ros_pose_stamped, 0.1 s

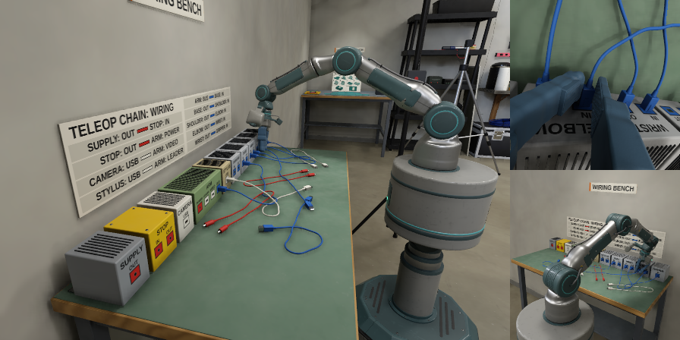R 721 106 864, -6 26 -96, -24 93 27, 15. Base. Camera 91 1285 1239, 46 -82 -34, -87 -49 0
pose: {position: {x: 0.7209, y: 0.1062, z: 0.8645}, orientation: {x: 0.123, y: -0.983, z: -0.136, w: 0.014}}
gripper: {position: 0.0151}
base: {forward: 0.0000, left: 0.0000, turn_left: 0.000}

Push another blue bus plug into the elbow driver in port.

pose: {position: {x: 0.7235, y: 0.1067, z: 0.8646}, orientation: {x: 0.123, y: -0.983, z: -0.136, w: 0.009}}
gripper: {position: 0.0000}
base: {forward: 0.0001, left: -0.0001, turn_left: 0.000}
